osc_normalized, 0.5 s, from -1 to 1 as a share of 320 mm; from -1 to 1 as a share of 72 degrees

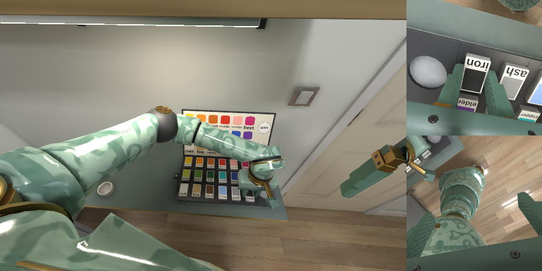R 294 -186 346, 0 0 -100, 0 -100 0, 110. L 392 -26 26, 0 -1 -100, -35 94 -1, 29. Base. Head 24 46. Camera 112 33 565, 63 28 -72, 41 -91 0

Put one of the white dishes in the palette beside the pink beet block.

[0.000, 0.000, 0.000, 0.000, 0.000, 0.000, -1.00, -0.002, 0.001, 0.005, 0.000, 0.000, 0.000, 0.20, 0.000, 0.000, 0.000, 0.000, 0.000]
